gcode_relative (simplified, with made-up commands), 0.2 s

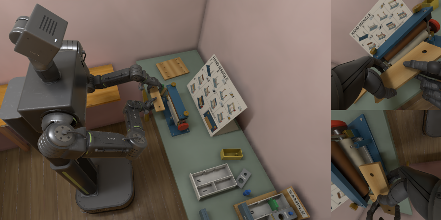R 440 202 978, 78 62 1, 1 1 -100, 30, tips 13 18 104, 20 61 105, 5 61 105, -8 34 55, -18 33 50. L 442 266 991, 0 -1 -100, -99 -15 0, 50, tips 12 -8 104, 20 -71 105, 4 -71 105, -8 -37 47, -18 -35 43. Base. Camera 353 -565 2050, 11 54 -83, 99 -14 3

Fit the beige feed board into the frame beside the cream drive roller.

T1 G91 G1 X0.0 Y0.0 Z0.0 A0.0 B0.0 C0.0 S21.4
T1 M100 (thumb) 0.1 4.0 -0.5
T1 M100 (index) 0.0 -5.0 0.0
T1 M100 (middle) 0.0 -5.0 0.0
T2 G91 G1 X0.0 Y0.0 Z0.0 A0.0 B0.0 C0.0 S35.4
